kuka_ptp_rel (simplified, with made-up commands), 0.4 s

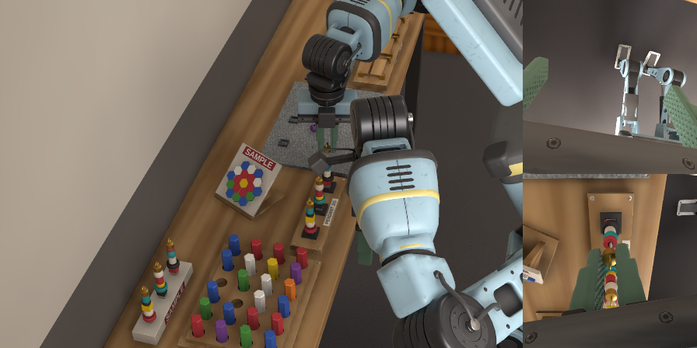R joints 135 20 -100 91 -76 85 -34, 519 -59 945, 0 0 -100, -97 -23 0, 13. L joints 149 65 -81 124 -59 111 -114, 355 293 1093, 0 0 -100, 0 -100 0, 110. Torso joints 361. Base. Camera 187 1230 2040, 26 -71 -66, -95 -30 -5

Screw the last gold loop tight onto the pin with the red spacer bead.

R: PTP_REL {A1 -0.24, A2 -0.13, A3 -0.17, A4 0.02, A5 -0.20, A6 -0.17, A7 0.58}
R: GRIP(0.0)
